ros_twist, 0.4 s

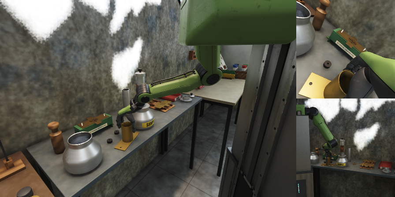R 337 -351 76, -1 -1 -100, 89 -45 -1, 73, tips 15 3 124, 21 91 126, 4 91 126, -13 91 122. Base. Camera 170 320 480, 8 -94 -34, -100 -7 -2

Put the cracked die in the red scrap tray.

twist: {linear: {x: 0.026, y: 0.017, z: 0.121}, angular: {x: -0.07, y: -0.01, z: -0.02}}
gripper: {position: 0.059}
thumb: {thumb_x: 0.000, thumb_y: 0.021, thumb_z: 0.000}
index: {index_x: 0.000, index_y: -0.010, index_z: 0.000}
middle: {middle_x: 0.000, middle_y: -0.007, middle_z: -0.002}
ring: {ring_x: 0.000, ring_y: -0.002, ring_z: 0.000}
cmd_vel: {linear: {x: 0.000, y: 0.000}, angular: {z: 0.000}}
